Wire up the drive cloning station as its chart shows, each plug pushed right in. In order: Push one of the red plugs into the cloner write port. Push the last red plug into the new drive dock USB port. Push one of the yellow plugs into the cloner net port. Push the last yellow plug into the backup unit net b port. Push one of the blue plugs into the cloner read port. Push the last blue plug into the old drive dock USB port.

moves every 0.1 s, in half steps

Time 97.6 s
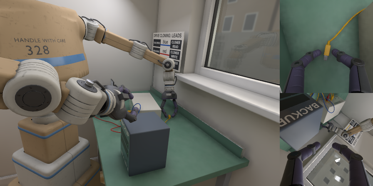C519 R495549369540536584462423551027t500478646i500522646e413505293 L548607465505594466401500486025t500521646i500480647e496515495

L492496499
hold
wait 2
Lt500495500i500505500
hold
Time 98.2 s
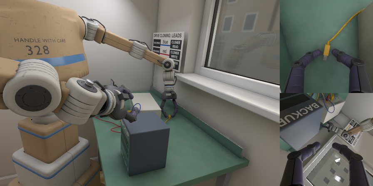C519 R495549369540536584462423551027t500478646i500522646e413505293 L548607465505594466401500486024t500520646i500480647e496515496

Lt500495500i500505500
Lt500495500i500505500
Lt500495500i500505500
Lt500495500i500505500
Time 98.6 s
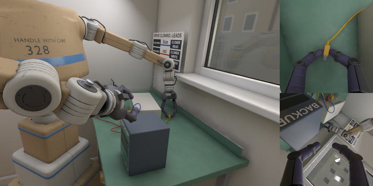C519 R495549369540536584462423551027t500478646i500522646e413505293 L548607465505594466401500486011t500514646i500486647e496515496

Lt500499499i500502499
Lt500492496i500513494
L494488501t500484492i500524488
R498494498 L494470503t500482491i500526486
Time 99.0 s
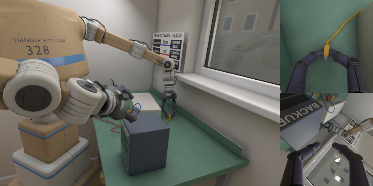C519 R495549369540536584462423551027t500478646i500522646e413505293 L548606465505594466401500486008t500512645i500488646e496515496

R496492496502500498500 L494452497500504498500t500488495i500517492
R495490494502500496500 L494440482500514496500t500492497i500513495
R497490494502500496500 L492432459499526492500
R497486492504502496500 L488428433497542488500
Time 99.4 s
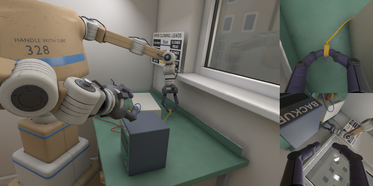C519 R495547368541534585460423550027t500478646i500522646e412505293 L548595461505594465400503496008t500512646i500488646e496510502

R495486492504502496500 L481428411496554482500t500491496e514466483
R495486490504500496500 L476428392496560478500t500489495i500516493e515466472
R495486490504500496500 L467430389496560476500t500490496i500514494e515472468
R495484490502500496500 L461430385494560474500t500491496i500513494e517474464
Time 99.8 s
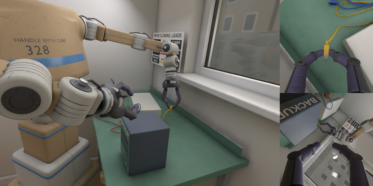C519 R495545366543531585458423549027t500478646i500522646e410505291 L544582443504592462406516531007t500512646i500488646e499503498

R495484492501500494500 L455430388496560474500
R495484492503502494500 L452430392496558474500
R495486492504502496500 L446430397495556472500t500490496i500514494
R493486495504500496500 L440428401497554472500t500491496i500513495
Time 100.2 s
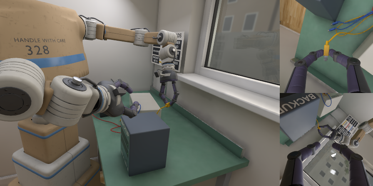C519 R495542364545528585456424548027t500478646i500522646e408505290 L535568419504590458434534566007t500512646i500488646e501498491

R496488500 L435430408497554470500
R498490504502500496500 L431432412499552468500
R501490508502500496500 L432438422501548470500
R503494514502500496500 L438446436503542472500e501460446
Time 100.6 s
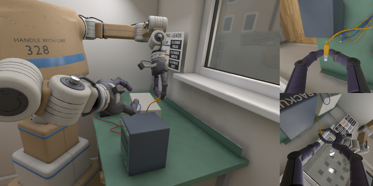C519 R495540364545525586453425546027t500478646i500522646e407506290 L520552397508589455478546586008t500512645i500488646e502491480

R508498519 L445452447504536476500e499462452
R510500523502500498500 L452460460502530478500e494456460
R510500523 L461468470502524482500e493458469
R508500525 L470474479501518486500
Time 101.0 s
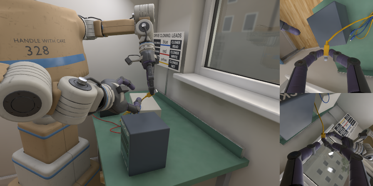C519 R497540369545523586452425545027t500478646i500522646e410508292 L511544387513588455506545589008t500512645i500488646e502482472

R508502523 L476480484501514490500
R508504519 L481484488501510492500
R506502516 L485488493501506494500
hold
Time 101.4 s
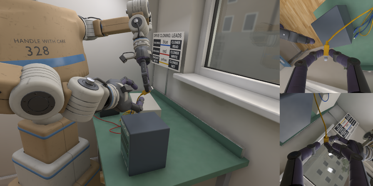C519 R499541372545523586452425545027t500478646i500522646e413509294 L507541384516588454516543589008t500512645i500488646e501479469

L496496500
hold
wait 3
R498498504 L500498504
hold
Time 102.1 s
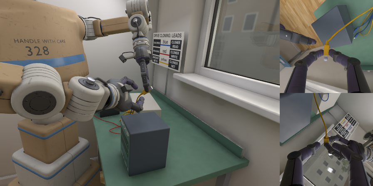C519 R499541373545523586452425545027t500478646i500522646e413509294 L507541384516588454516543589008t500512645i500488646e501479469

hold
L498498502
hold
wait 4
R506502518503506494500
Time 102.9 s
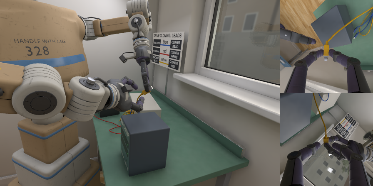C519 R499541373546523586452425546027t500478646i500522646e413509294 L507541385516588454516543589008t500512645i500488646e501479469

R513508531507510489500
R516508537505508491500
R515506533504504496500
R513502527
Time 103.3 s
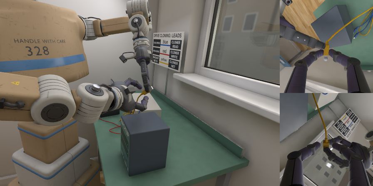C519 R503544380551517585450426545027t500478646i500522646e415515298 L507541385516588454516543589008t500512645i500488646e501479469

R508502521
hold
R498498504
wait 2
Rt500505500i500496500
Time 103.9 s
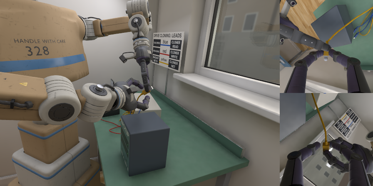C519 R504544382551517584450426545027t500478646i500522646e417516300 L507541385516588454516543589008t500512645i500488646e501479469

hold
Rt500505500i500496500
Rt500505500i500496500
Rt500505500i500496500
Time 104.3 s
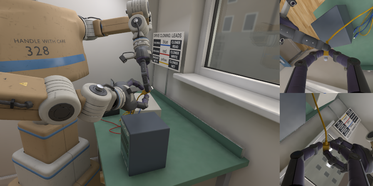C519 R504544382551517584450426545016t500484646i500517646e417516300 L507541385516588454516543589008t500512645i500488646e501479469

Rt500505500i500496500
Rt500499500i500496500
Rt500505498i500494498
Rt500515493i500480491
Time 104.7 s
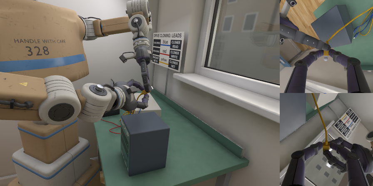C519 R504544382551517584450426545013t500484647i500514647e417516300 L507541385516588454516543589008t500512645i500488646e501479469

Rt500525487i500469482
Rt500527485i500465478
Ri500465479
R498496500 L498498502
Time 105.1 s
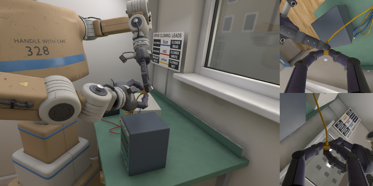C519 R504544382551517584450426545009t500487645i500513646e417516300 L507541385516588454516543589008t500512645i500488646e501479469

Rt500525486
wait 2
Lt500494498i500510496
Lt500498499i500504499
Lt500501500i500499500
Lt500503500i500497500
Lt500505500i500495500
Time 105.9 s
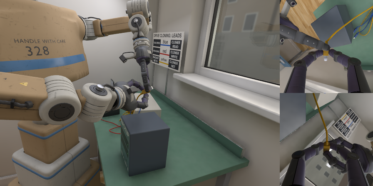C519 R504544382551517584450426545009t500487645i500513646e417516300 L507541385516588454516543589012t500514646i500485647e501479469

Lt500508500i500493500
Lt500506500i500493500
Li500496500
L496494502i500499500
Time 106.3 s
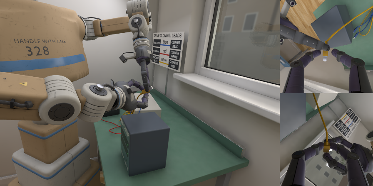C519 R504544382551517584450426545009t500488645i500513646e417515300 L507541385516588454516543589025t500521646i500479647e501479469

L495482509
L494468517e497474514
R496498502498500500500 L490456523500502500500e494456523
R492500501496500502500 L490448525500504498500e492454525
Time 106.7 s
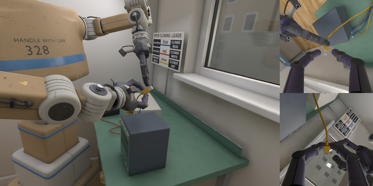C519 R504544382551518584450426545009t500488645i500513646e417515300 L506534388516587454517544588025t500521646i500479647e500474472

R479506494490496505500 L493462515500512496500e492464519
R465514487483492508500 L498482502499522494500e495482511
R448524481473490513500 L505502489501530492500
R435530476465488515500 L508514483503536488500
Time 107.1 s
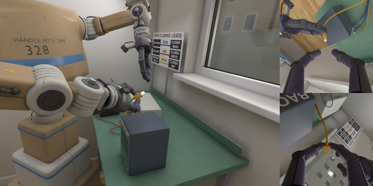C519 R495549379545533583453430554009t500488645i500513646e415510296 L506532388512587452534542584025t500521646i500479647e499469475

R423542469458484518500 L512530475504542482500
R414552464450484521500e494432482 L515540470508548479500
R418568460444488521500e508438495 L517550468510550477500
R430584457442492520500e523452510 L519554468509550473500
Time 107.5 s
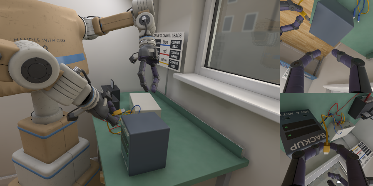C519 R479563370531567568456447572009t500488645i500513646e413498292 L510541381509588454567529568025t500521646i500479647e499472468

R456596462443498517500 L519554470509544473500
R481600468445506511500 L518550474510538477500
R500592474450510505500 L514544479508534479500
R508582479456510500500 L510538481508528481500
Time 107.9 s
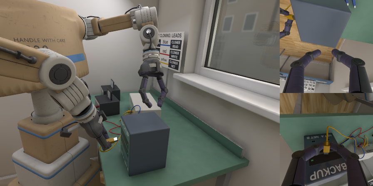C519 R476584362528588538462474589009t500488645i500513646e421496298 L514552375510590458587512548025t500521646i500479647e498476459

R510566483464510497500 L509528485506522483500
R509552487469508495500 L507522487505518487500
R507540491475504494500 L505518491503514490500
R505532493482504496500 L503514494503512492500
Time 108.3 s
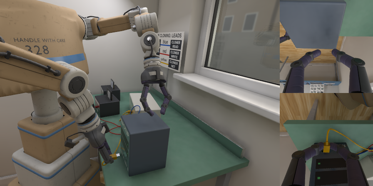C519 R478595359532593518466493594009t500488645i500513646e428500307 L516557372513591460593503536025t500521646i500479647e496478453

R504524496485504495500 L502510496501510494500
R504518498487502495500e516504523 L502508496502506496500
R502508500e511500515
L498498500500500498500
